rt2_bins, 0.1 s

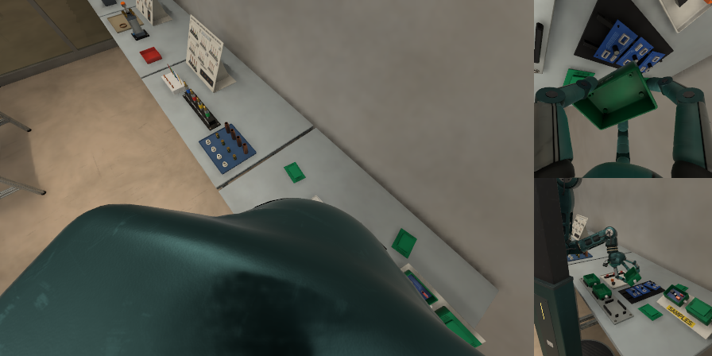R 204 -266 146, 36 -54 -76, 83 -19 53, 81, tips 0 -50 152, 41 24 152, -43 25 152. Base. Camera 85 26 859, 39 19 -90, 43 -90 0

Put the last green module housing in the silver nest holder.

0 108 127 126 131 144 134 141 128 128 128 128 128 128 128 128 128 128 128 128
